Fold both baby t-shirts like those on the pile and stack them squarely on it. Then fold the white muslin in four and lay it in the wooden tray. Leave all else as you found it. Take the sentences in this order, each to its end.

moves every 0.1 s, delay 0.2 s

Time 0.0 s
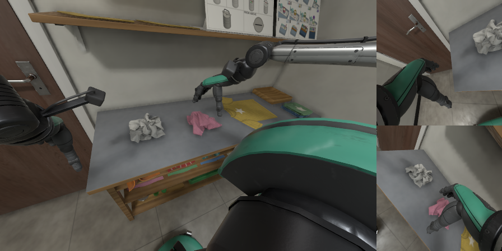C541 R527563349500600501429500570096t515488623i521606624m504606625r487607622l472604602e606502275 L436575298500600500571500429096t515512623i521394624m504394625r487393622l472396602e399539213 E454535

hold
B500499500
B499497499
B499493498
B498489497
B497485495
B497482494
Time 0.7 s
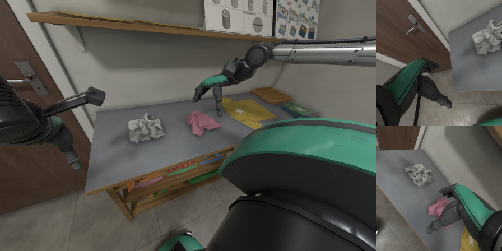C541 R527562349500600501429500570096t515488623i521606624m504606625r487607622l472604602e607502276 L436575298500600501571500429096t515512623i521394624m504394625r487393622l472396602e400539214 E454535

B497479494
B496476493
B494473491
B494470490
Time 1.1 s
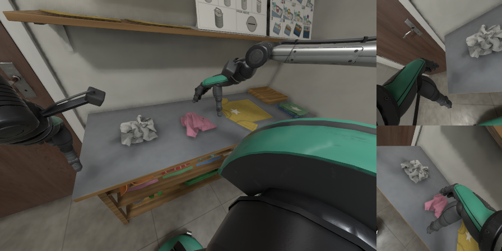C541 R527563349500600501429500571096t515488623i521606624m504606625r487607622l472604602e608502276 L436575298500600501571500429096t515512623i521394624m504394625r487393622l472396602e401539214 E454535

B494467490
B493464489
B493461488
B492459487
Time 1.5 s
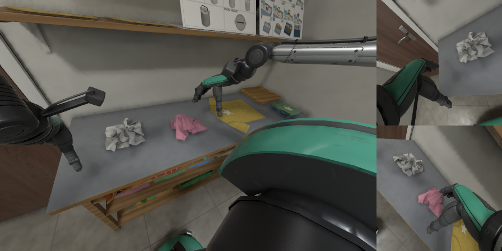C541 R527563349500600501429500571096t515488623i521606624m504606625r487607622l472604602e608502276 L436575298500600501571500429096t515512623i521394624m504394625r487393622l472396602e401539215 E454535

B492457487
B491455486
B491453485
B491451485
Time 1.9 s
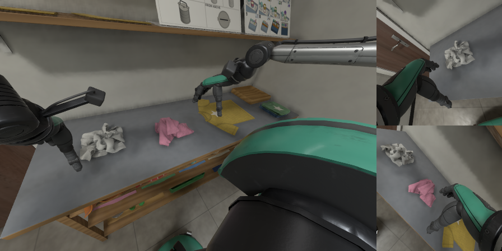C541 R527563349500600501429500571096t515488623i521606624m504606625r487607622l472604602e609502276 L436575298500600501571500429096t515512623i521394624m504394625r487393622l472396602e401539215 E454535

B491449484
B490448484
B489447483
B489446483
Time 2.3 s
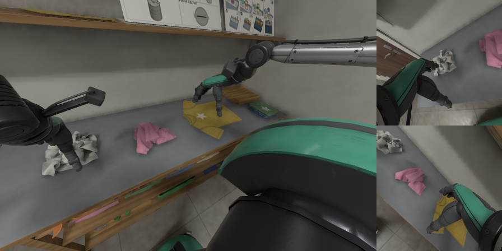C541 R527563349500600501429500571096t515488623i521606624m504606625r487607622l472604602e609502276 L436575298500600501571500429096t515512623i521394624m504394625r487393622l472396602e402539215 E454535

B490445483
B490445483
B489444483
B489444483
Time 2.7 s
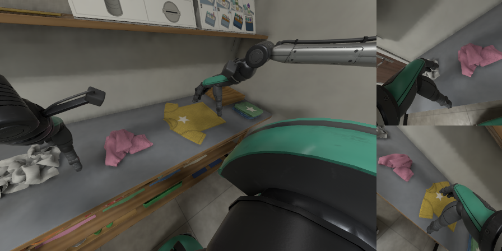C541 R527563349500600501429500571096t515488623i521606624m504606625r487607622l472604602e609502276 L436575298500600501571500429096t515512623i521394624m504394625r487393622l472396602e402539216 E454535

L501499499 B490445483
B490446483
B489446483
B489447484
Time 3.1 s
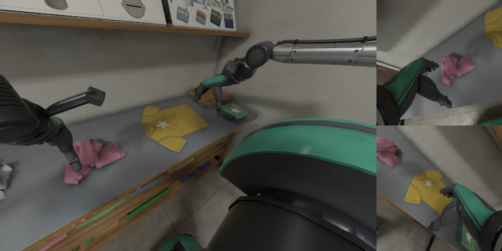C541 R527563349500600501429500571096t515488623i521606624m504606625r487607622l472604602e609502276 L435575298500600500571500429096t515512623i521394624m504394625r487393622l472396602e401539215 E454535

B490448484
B491449484
B491451484
B491453485
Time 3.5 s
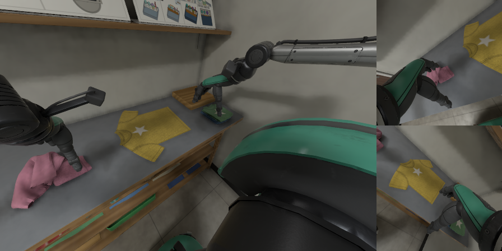C541 R527563349500600501429500571096t515488623i521606624m504606625r487607622l472604602e608502276 L436575298500600500571500429096t515512623i521394624m504394625r487393622l472396602e401539215 E454535

B491455486
B492457487
R500499499 B492459488
B493461488
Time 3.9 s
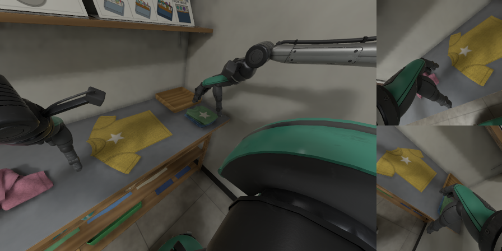C541 R527563349500600501429500571096t515488623i521606624m504606625r487607622l472604602e608502276 L436575297500600500571500429096t515512623i521394624m504394625r487393622l472396602e401539215 E454535

B493464489
B494467490
B494470491
B495473491
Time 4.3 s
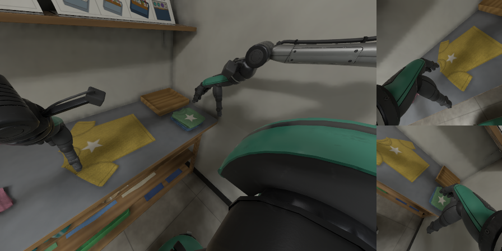C541 R527563349500600501429500571096t515488623i521606624m504606625r487607622l472604602e607502275 L436575297500600500571500429096t515512623i521394624m504394625r487393622l472396602e400539214 E454535

B496477492
B497480494
B497483495
B497486496
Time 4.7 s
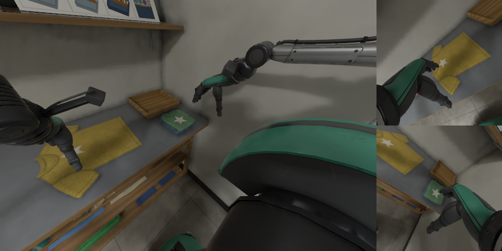C541 R527563349500600501429500571096t515488623i521606624m504606625r487607622l472604602e607502275 L435575297500600500571500429096t515512623i521394624m504394625r487393622l472396602e400539214 E454535

B498489496
B499493498
hold
hold
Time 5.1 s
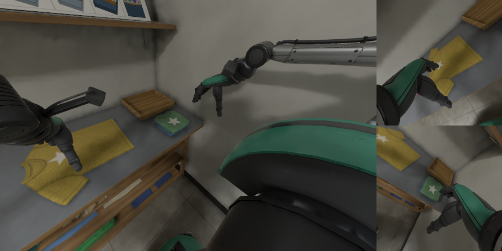C541 R527563349500600501429500571096t515488623i521606624m504606625r487607622l472604602e606502275 L435575298500600500571500429096t515512623i521394624m504394625r487393622l472396602e399539213 E454535

hold
hold
hold
hold
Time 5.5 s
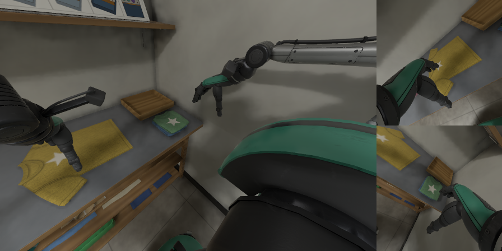C541 R527563349500600501429500571096t515488623i521606624m504606625r487607622l472604602e606502275 L436575298500600501571500429096t515512623i521394624m504394625r487393622l472396602e400539213 E454535

E512500
E539500
E572499
E600499
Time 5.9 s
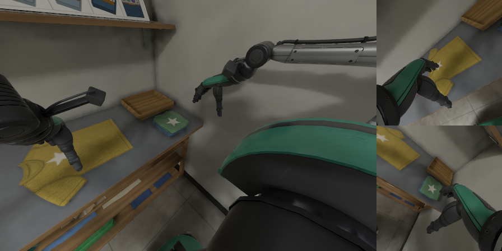C541 R530563348500600501431500572096t515488623i521606624m504606625r487607622l472604602e607501273 L437575299500600500569500428096t515512623i521394624m504394625r487393622l472396602e399539215 E456535

E613499
E606499
E579499
hold
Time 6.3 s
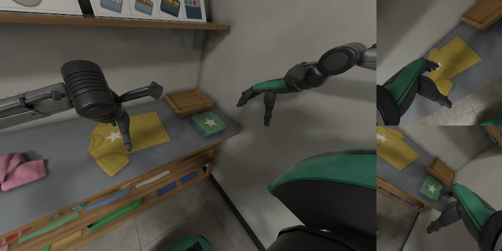C543 R577562327500600501465500594096t515488623i521606624m504606625r487607622l472604602e618501227 L472575319500600500535500406096t515512623i521394624m504394625r487393622l472396602e404539257 E479535

hold
hold
hold
hold
